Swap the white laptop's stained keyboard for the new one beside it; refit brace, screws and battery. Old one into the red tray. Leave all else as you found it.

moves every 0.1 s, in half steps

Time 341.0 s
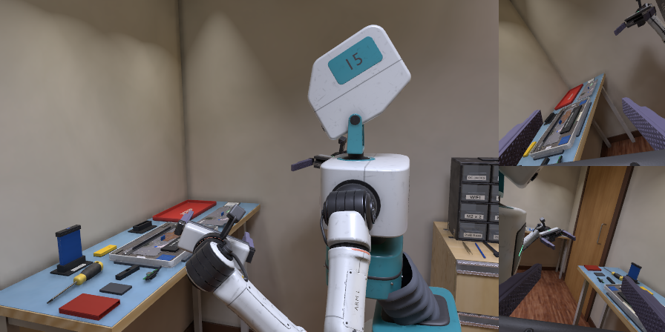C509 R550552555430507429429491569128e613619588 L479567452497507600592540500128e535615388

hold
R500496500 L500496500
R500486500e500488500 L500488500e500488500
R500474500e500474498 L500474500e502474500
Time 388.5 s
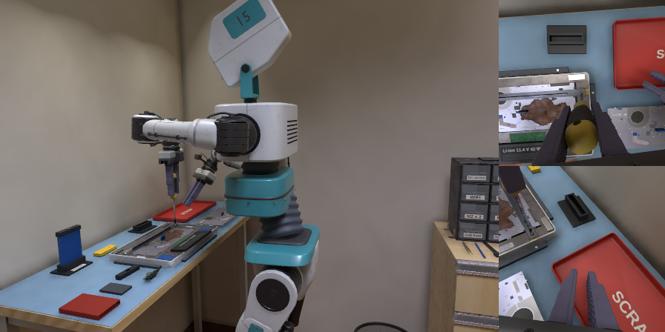C509 R428599635447579468448499585016e535571649 L423579597500600500535500594033e421511522

L500500500500612500500
L500500498500612500500
L502500500500614500500
L502500500500614500500
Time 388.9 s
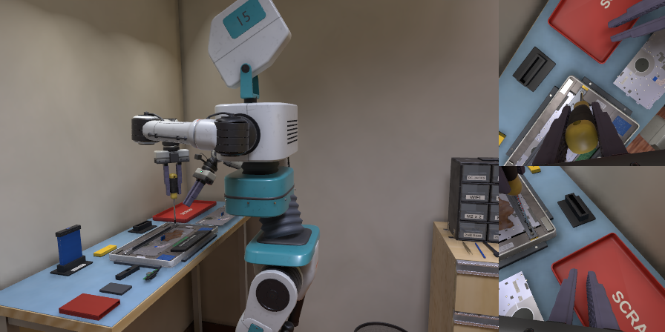C509 R428599635447579468448499585016e535571649 L424579597500600500594500534033e421511522

L500498500500614500500
L500498500500614500500
L500500500500612498500
L500500500500612498500
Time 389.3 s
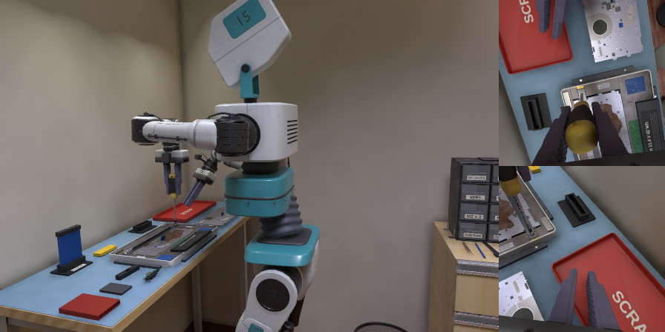C509 R428599635447579468448499585016e535571649 L424579597500600500587500450033e421512522

L500500500500614500500
L500500498500614500500
L498500498500612500500
L498500500500612500500
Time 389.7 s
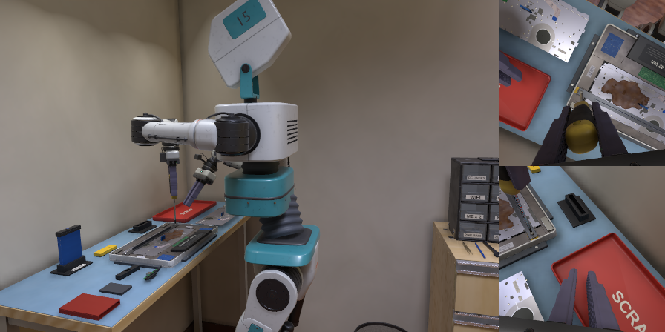C509 R428599635447579468448499585016e535571649 L423579597500600500518500402033e421512522

L500500500500614500500
L500500500500606500500
L500506500500564500500
L500512500500514500500
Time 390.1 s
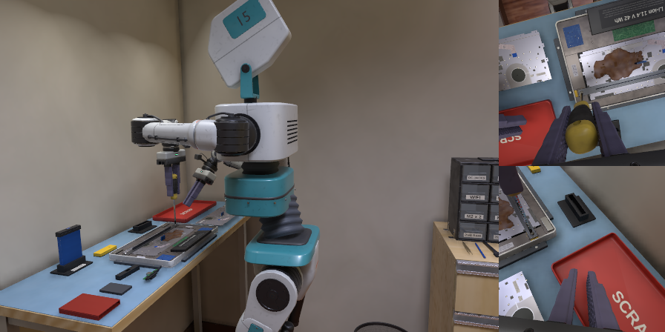C509 R428599635447579468448499585016e535571649 L423580597500600500458500409033e421513522

L500510500500456500500
L500504500500410500500
L500504500500390500500
L500504500500384500500
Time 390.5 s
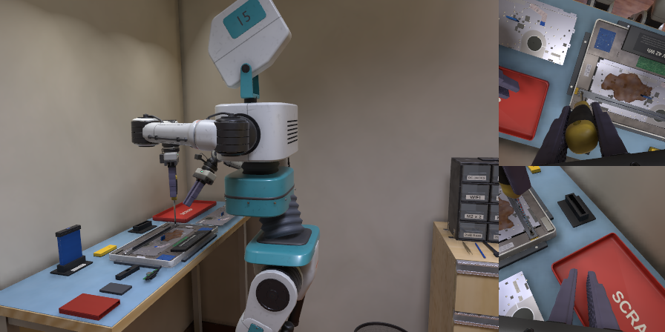C509 R428599635447579468448499585016e535571649 L423580597500600500523500403033e421513522

L500504500500384500500
L500504500500386500500
L500504500500386500500
L500504500500384500500
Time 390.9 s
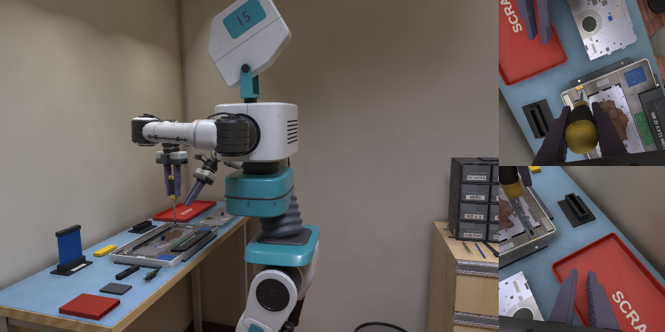C509 R428599635447579468448499585016e535571649 L423580597500600500589500455033e421512522

L500504500500384500500
L500504500500384500500
L500504500500384500500e500504502
L500504500500386500500
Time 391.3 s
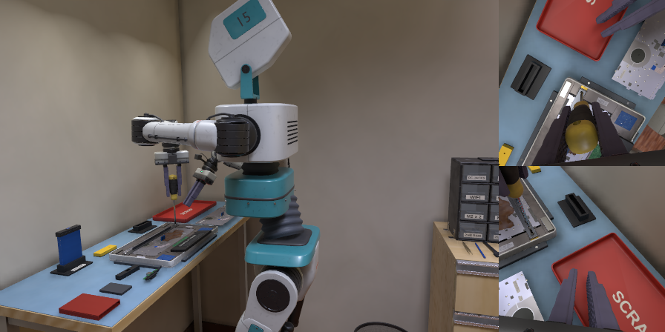C509 R429600635447579468448499585016e535571649 L423580597500600500592500539033e421512522

L500504500500386500500
L500504500500384500500
L500504500500384500500
L500504500500384500500
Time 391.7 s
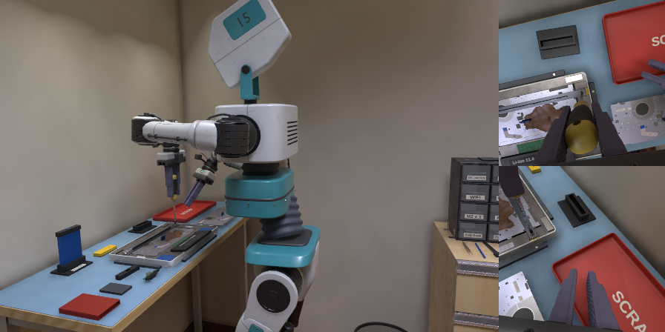C509 R428599635447579468448499585016e535571650 L424580597500600500529500596033e421512522

L500504500500384500500
L500504500500386500500e500504502
Re500494498 L500504500500386500500
L500504500500384500500
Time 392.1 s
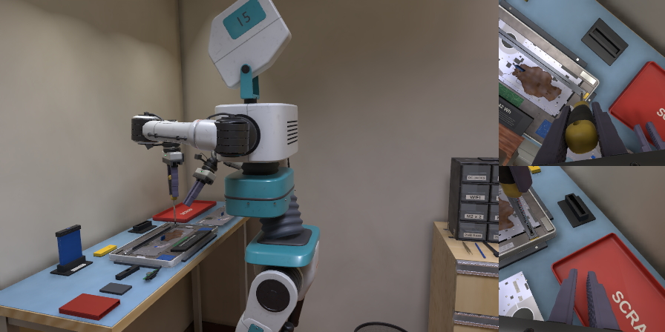C509 R428599635447579468448499585016e535571650 L424580597500600500446500584033e421511522

L500504500500384500500
L498504500500394500500e500506502
L498504500500434500500
hold
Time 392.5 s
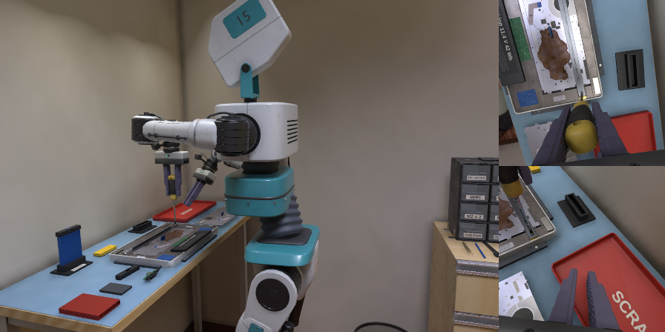C509 R428599635447579468448499585016e535571649 L423580597500600500407500537033e421511522

L500504500500496500500
hold
L500502500
L500496500
L500490500500510500500
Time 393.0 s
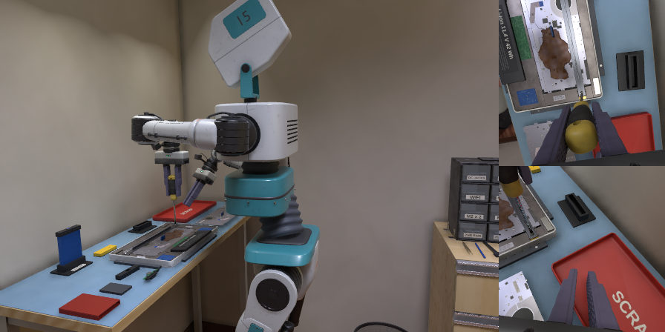C509 R428599635447579468448499585016e535571649 L423580597500600500407500536033e421511522

L500490500500550500500
L500494500500590500500
L500498500500608500500
L500500500500612500500
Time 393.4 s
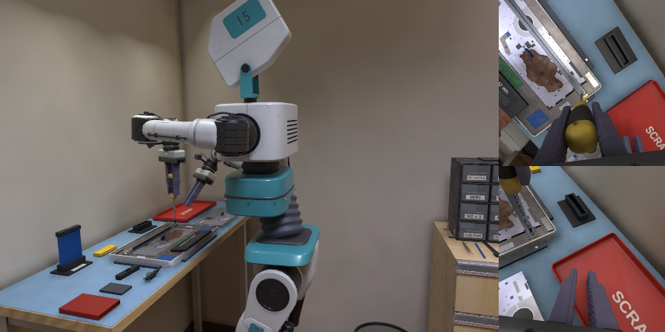C509 R428599635447579468448499585016e535571649 L423578597500600500442500581033e421511522

L500500500500614500500
L500500500500614500500
L500500500500614500500
L500500500500614500500
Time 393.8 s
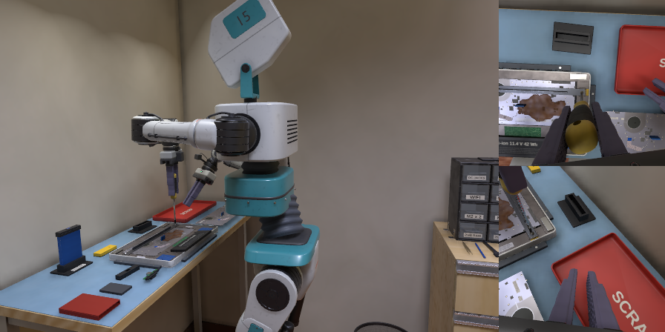C509 R428599635447579468448499585016e535571649 L423579597500600500525500597033e421511522

L500498500500612500500
L500498500500612500500
L500500500500614500500
L502500500500614500500
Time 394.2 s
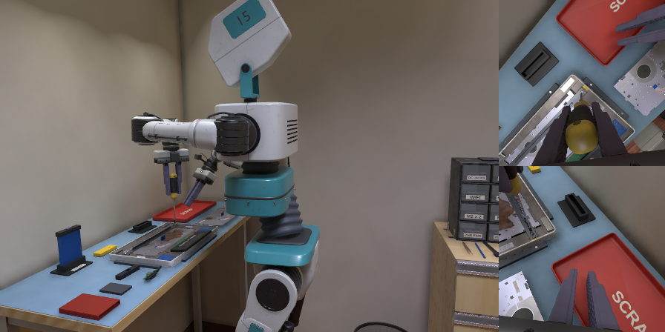C509 R428599635447579468448499585016e535571649 L423578597500600500590500543033e421512522

L502500500500612500500
L500500500500612500500
L498500500500614498500
L500500500500614498500
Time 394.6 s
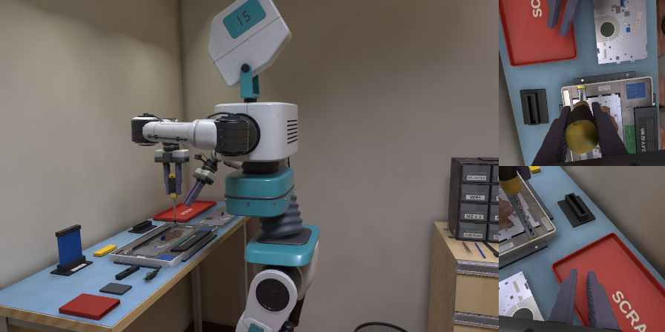C509 R428599635447579468448499585016e535571649 L423578597500600500591500459033e421512522

L502500500500614500500
L500500500500614500500
L500500500500612500500
L500500500500612500500
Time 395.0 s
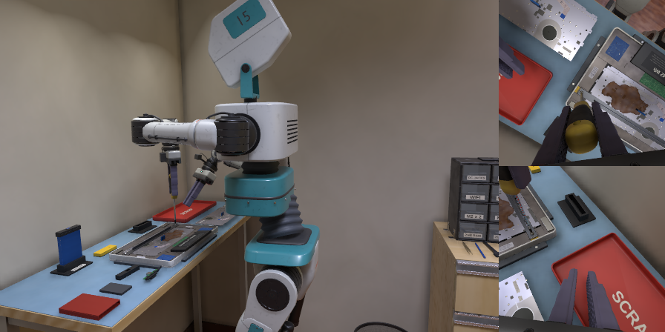C509 R428599635447579468448499585016e535571649 L424579597500600500528500404033e421512522

L500498500500614500500
L500500498500606500500
L500506498500564500500
L498512500500514500500
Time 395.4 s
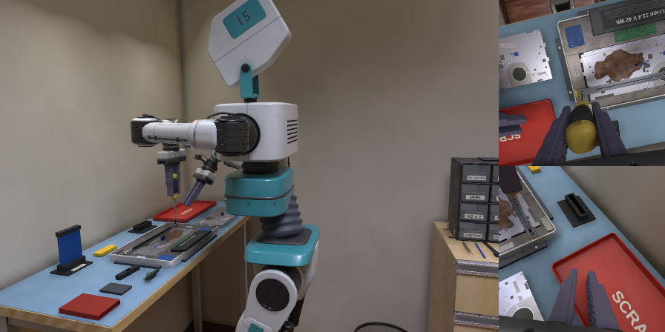C509 R428599635447579468448499585016e535571649 L424579597500600500458500409033e421513522

L498510502500456500500
L500504500500408500500
L500502500500390500500
L500502500500386500500
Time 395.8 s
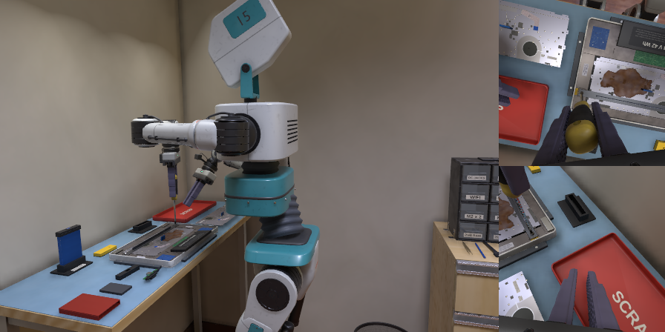C509 R428599635447579468448499585016e535571649 L424580597500600500502500400033e421513522

L500502500500384500500
L500502500500386500500
L500504500500386500500
L500504500500386500500
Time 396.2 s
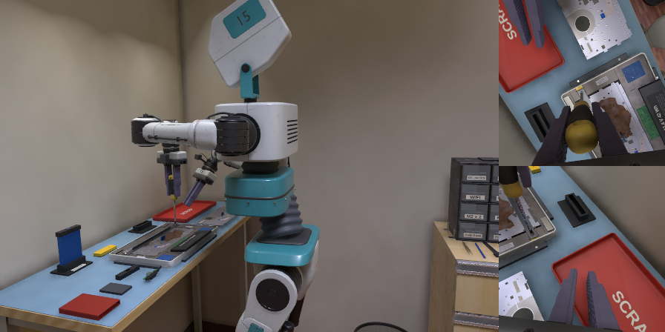C509 R428599635447579468448499585016e535571649 L423580597500600500584500446033e421513522

L500504500500388500500
L500504500500388500500e500506502
L500504500500386500500
L500504500500386500500
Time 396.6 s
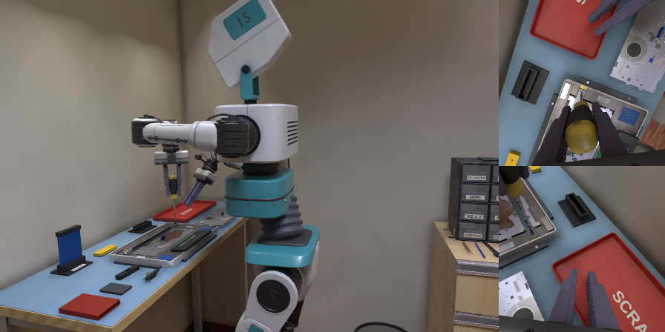C509 R429600635447579468448499585016e535571650 L424580597500600500595500530033e421513522

L500504500500386500500
L500504500500386500500
L500504500500388500500
L500504500500388500500
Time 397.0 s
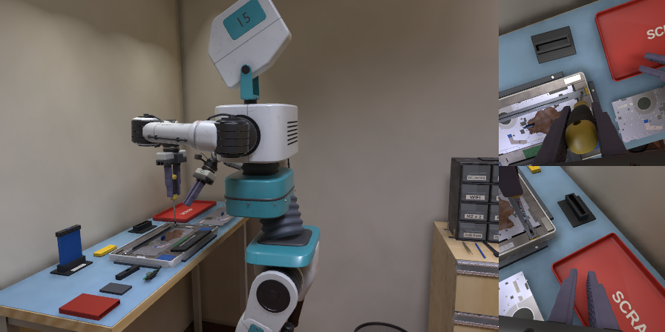C509 R428599635447579468448499585016e535571650 L424580597500600500539500592033e421512522

L500504500500386500500
L500504500500386500500
L500504500500388500500e500504502
L500504500500388500500
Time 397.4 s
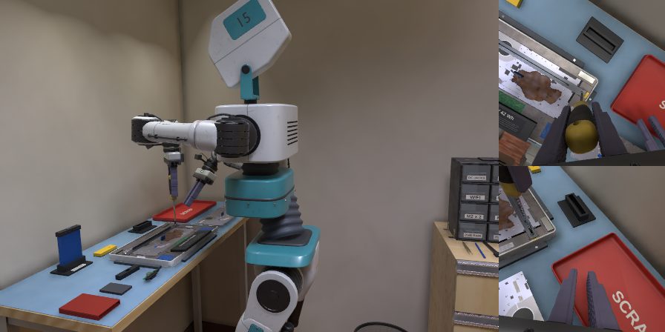C509 R428599635447579468448499585016e535571650 L424580597500600500455500589033e421512522

L500504500500386500500
L498504500500394500500
L498504500500436500500
L500504500500478500500
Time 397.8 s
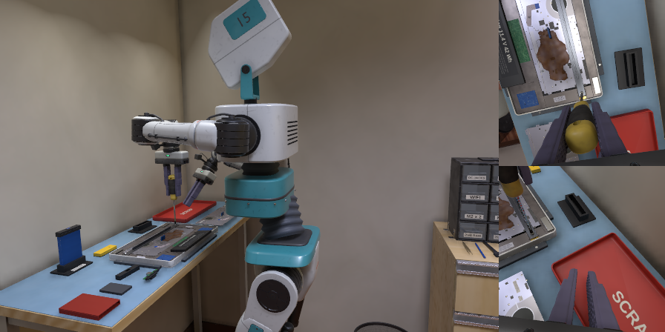C509 R428599635447579468448499585016e535571650 L423580597500600500408500538033e421512522

hold
hold
L500496500
L500490500500510500500
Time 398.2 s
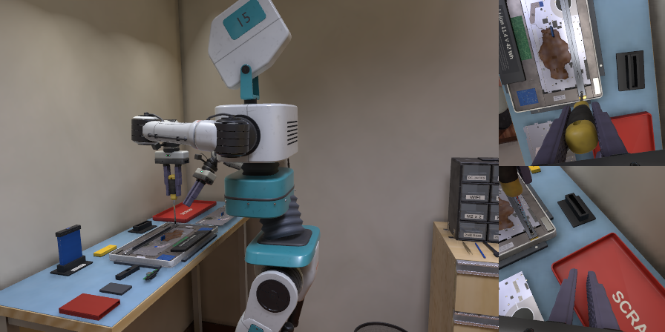C509 R428599635447579468448499585016e535571650 L423579597500600500407500537033e421512522

L500490500500550500500
L500496500500590500500
L498498500500608500500
L500500500500612500500
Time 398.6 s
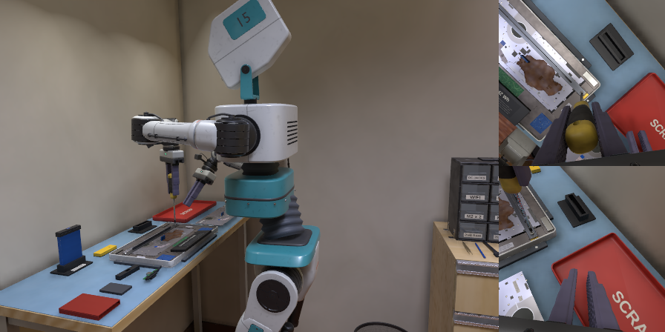C509 R428599635447579468448499585016e535571650 L423578597500600500451500587033e421511522

L500500500500614500500
L500500500500614500500
L500498500500614500500
L502500500500614500500
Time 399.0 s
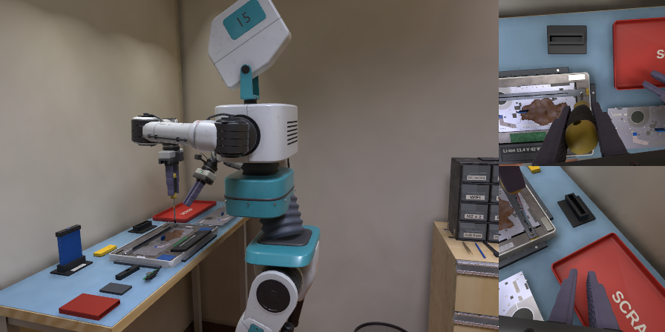C509 R428599635447579468448499585016e535571650 L423578597500600500535500594033e421512522

L502500500500612500500
L500500502500612500500
L500498502500614500500
L500500500500614500500
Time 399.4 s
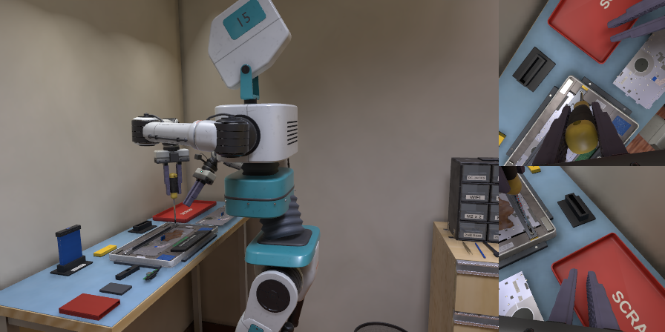C509 R428599635447579468448499585016e535571650 L424578597500600500594500533033e421512522

L500500498500614500500
L500500500500612500500
L500498500500612500500
L500498500500614500500
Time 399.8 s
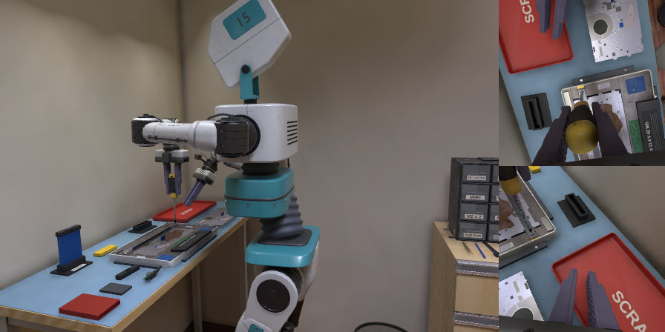C509 R428599635447579468448499585016e535571650 L424578597500600500586500450033e421513522

L500500500500614498500
L500500500500612498500
L500500500500612500500
L500500498500614502500
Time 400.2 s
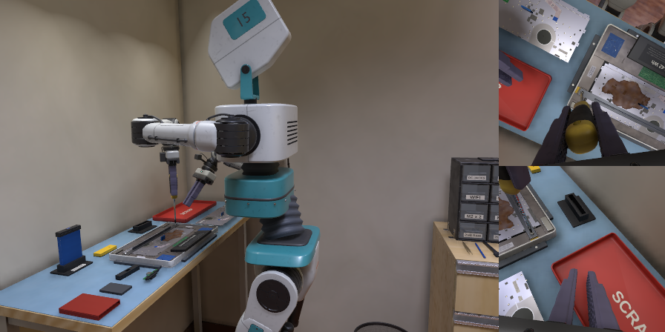C509 R428599635447579468448499585016e535571650 L424578597500600500528500404033e421513522

L500500498500614500500
L500500500500606500500
L500506500500564500500
L500512500498514500500
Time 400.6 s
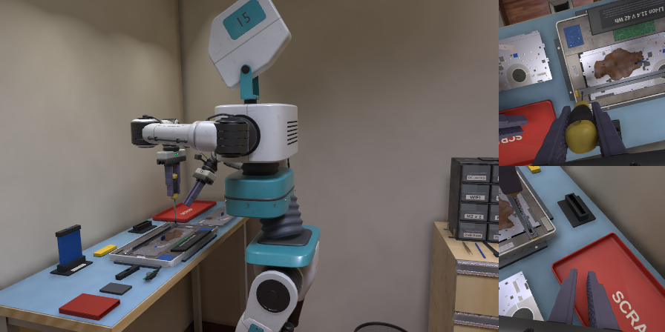C509 R428599635447579468448499585016e535571650 L424579597500600500458500409033e421513522

L500510500500456500500
L500504500500410500500
L500502500500390500500
L500502500500384500500
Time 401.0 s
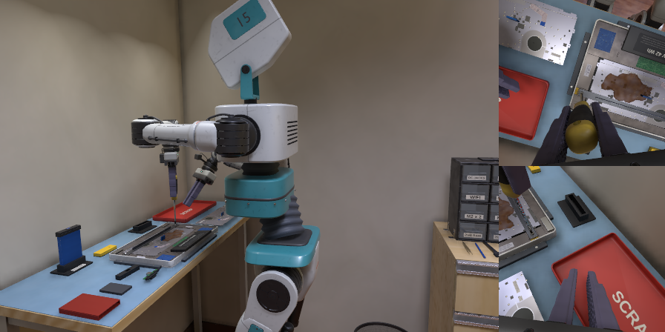C509 R428599635447579468448499585016e535571650 L424580597500600500523500403033e421514522

L500504500500384500500
L500504500500386500500
L500504500500386500500
L500504500500386500500
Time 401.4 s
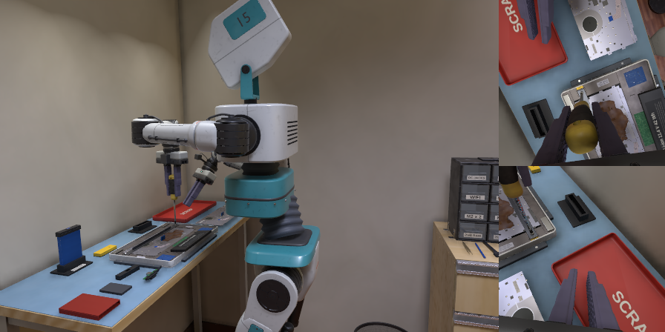C509 R428599635447579468448499585016e535571650 L424580597500600500589500455033e421513522

L500504500500386500500
L500504500500386500500
L500504500500384500500e498510500
L500504500500384500500
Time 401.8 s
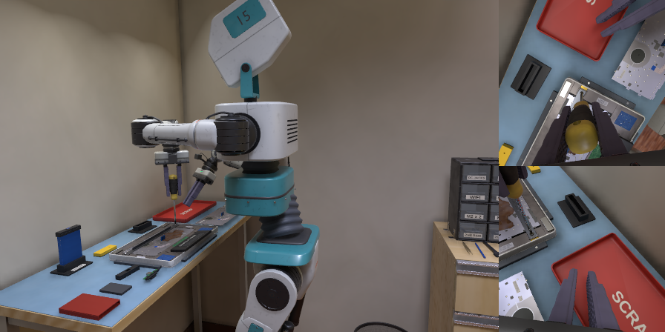C509 R428599635447579468448499585016e535570649 L424580597500600500596500529033e421514522

L500504500500386500500
L500504500500386500500
L498504500500386500500
L498504500500386500500
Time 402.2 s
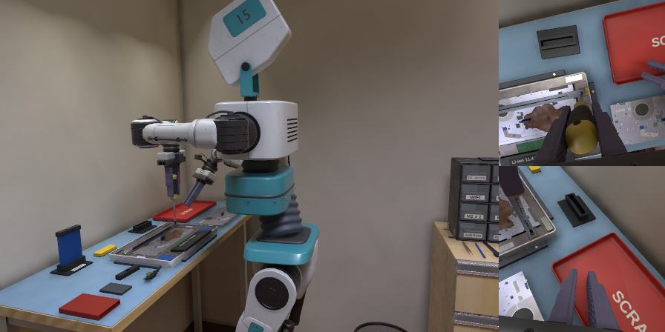C509 R429599635447579468448499585016e535570649 L423580597500600500529500596033e421514522

L500504500500386500500
L500504500500386500500
L500504500500386500500
L500502500500386500500
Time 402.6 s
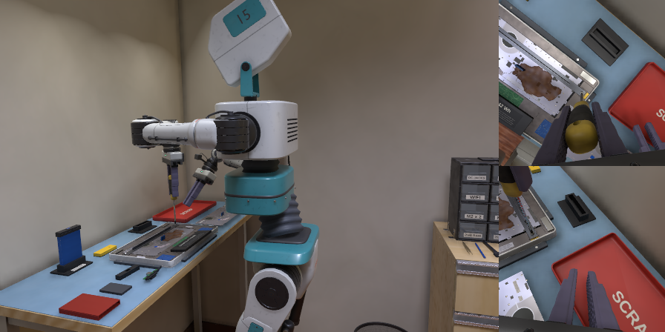C509 R428599635447579468448499585016e535570649 L424580597500600500455500589033e421514522

L500496500500388500500
L500488500500396500500
L500488500500434498500
hold
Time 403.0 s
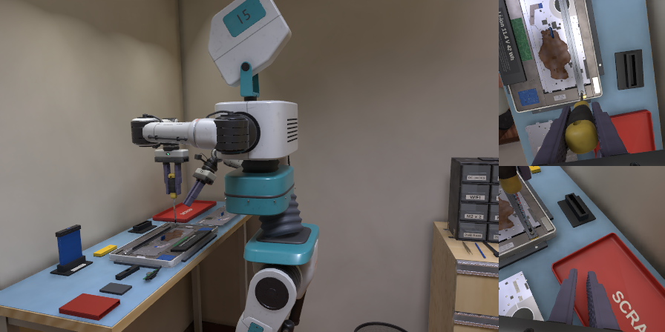C509 R428599635447579468448499585016e535570649 L423578597500600500407500537033e421513522

hold
hold
L500484498500502502500
L498470496500506502500
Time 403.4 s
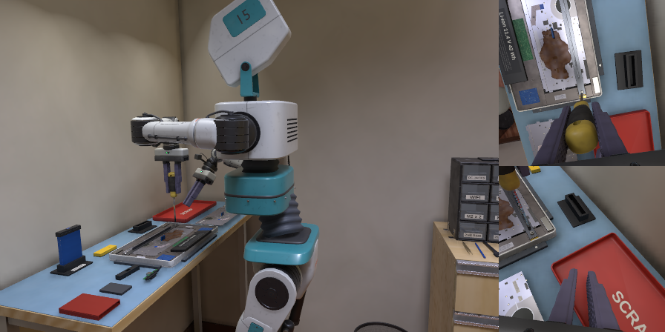C509 R428599635447579468448499585016e535570649 L423576597500600500407500538033e421512522

L495474490500520500500
L493488482500534498500
L490492475500548500500
L490490469500558500500
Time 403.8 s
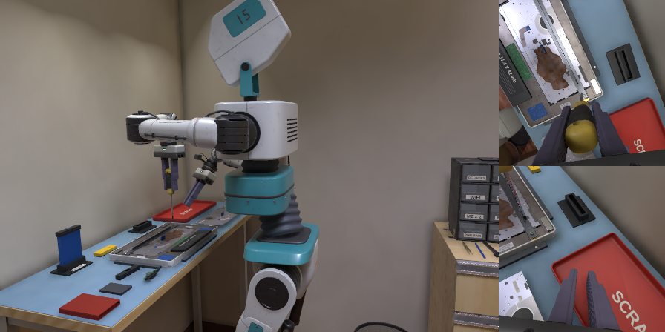C509 R428599635447579468448499585016e535570649 L422573592500600500423500564033e419510518

L488486463500570500500
L485486459498582500500
L485488453498592500500
L483490449500598500500
